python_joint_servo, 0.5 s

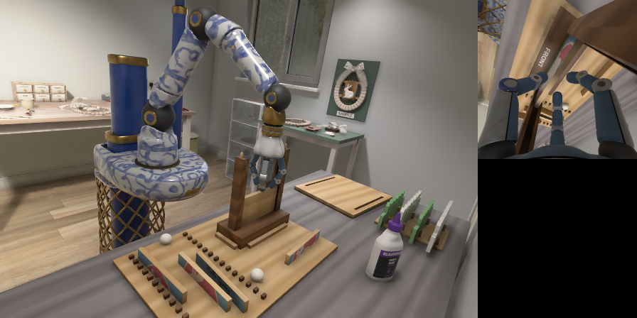R joints -29 21 -16 110 6 50 9, 467 112 962, 0 -1 -100, 100 1 0, 35, tips 0 -26 147, 22 12 147, -22 13 147. Torso joints 530. Base. Camera 908 -501 1277, -64 71 -31, 71 69 11
arm.servo_j([-0.503, 0.365, -0.274, 1.917, 0.112, 0.875, 0.165])
arm.gripper.move(0.035)
arm.move_thumb(0.000, -0.026, 0.147)
arm.move_index(0.022, 0.012, 0.147)
arm.move_middle(-0.022, 0.013, 0.147)
torso.move(0.530)
base.move(0.000, 0.000, 0.000)

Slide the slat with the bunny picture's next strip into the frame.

arm.servo_j([-0.525, 0.387, -0.353, 1.730, 0.137, 1.058, 0.543])
arm.move_index(0.022, 0.013, 0.147)
arm.move_middle(-0.022, 0.013, 0.146)
